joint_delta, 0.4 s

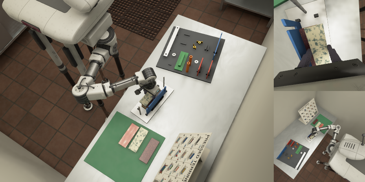R joints 80 98 -83 131 100 -92 -31, 587 -95 68, 0 -5 -100, -99 12 0, 52. Torso joints 627. Base. Camera 964 -615 1416, -30 33 -89, 85 53 -9

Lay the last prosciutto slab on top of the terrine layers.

R504499501506491504503504 B500500500
